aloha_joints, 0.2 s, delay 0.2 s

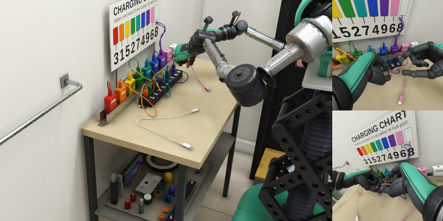R joints 4 12 -9 112 51 -45 25, 506 -44 172, 18 86 -48, 98 -9 20, 10, tips 15 29 124, 15 64 125, 6 44 74, -10 40 66, -21 39 60. L joints 46 38 -58 105 41 -49 72, 517 -1 132, -3 -61 -79, -100 0 3, 2, tips 8 -34 124, 17 -59 126, 6 -44 64, -10 -43 56, -22 -42 51. Torso joints 309. Base. Camera 28 1398 744, 33 -80 -50, -92 -40 4
[0.805, 0.665, -1.020, 1.825, 0.716, -0.853, 1.261, 0.03, 0.008, -0.034, 0.124, 0.017, -0.059, 0.126, 0.006, -0.044, 0.064, -0.010, -0.043, 0.056, -0.022, -0.042, 0.051, 0.078, 0.209, -0.158, 1.958, 0.897, -0.783, 0.430, 0.10, 0.015, 0.029, 0.124, 0.015, 0.064, 0.125, 0.006, 0.044, 0.074, -0.010, 0.040, 0.066, -0.021, 0.039, 0.060, 0.309, 0.000, 0.000, 0.000]

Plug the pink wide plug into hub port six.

[0.804, 0.665, -1.021, 1.824, 0.716, -0.851, 1.260, 0.00, 0.012, -0.046, 0.121, 0.018, -0.048, 0.123, 0.006, -0.044, 0.064, -0.010, -0.044, 0.056, -0.021, -0.041, 0.051, 0.092, 0.238, -0.220, 1.923, 0.880, -0.713, 0.462, 0.10, 0.015, 0.029, 0.124, 0.015, 0.065, 0.125, 0.006, 0.044, 0.074, -0.010, 0.040, 0.065, -0.021, 0.039, 0.060, 0.309, 0.000, 0.000, 0.000]
